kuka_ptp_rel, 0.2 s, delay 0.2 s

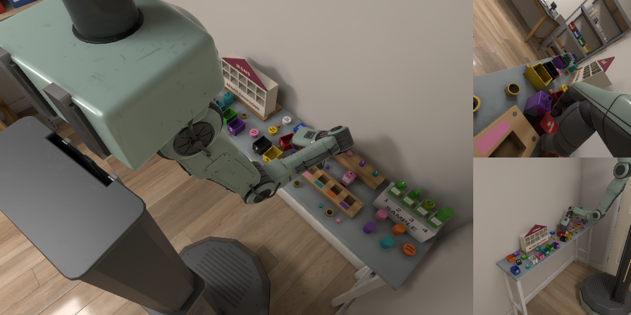R joints 22 17 74 40 -91 -114, 585 -68 28, 26 -1 -97, 6 100 0, 26, tips 20 24 148, 20 87 150, 8 52 90, -13 48 80. Torso joints 771. Base. Camera -109 -265 1008, 43 34 -83, 59 -80 -2

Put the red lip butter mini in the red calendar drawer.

GRIP(22.4)
SET_thumb({thumb_x -0.2, thumb_y 3.0, thumb_z 0.0})
SET_index({index_x 0.2, index_y -3.2, index_z 0.0})
